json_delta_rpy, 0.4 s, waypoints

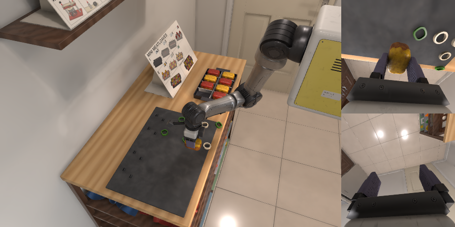R 597 4 519, 0 0 -100, 0 100 0, 94. L -135 459 95, 0 0 -100, 100 9 0, 48. Base. Camera -783 178 992, 60 36 -72, 47 -88 -5

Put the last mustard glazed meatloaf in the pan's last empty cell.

{"right": {"position": {"x": 0.5, "y": 0.4, "z": 0.4}}, "left": {"position": {"x": 157.3, "y": 45.3, "z": 21.2}, "rotation": {"roll": -0.4, "pitch": -0.2, "yaw": -0.5}, "grip": 0.47}, "base": {"forward": -0.1, "left": -0.1, "turn_left": 0.0}}
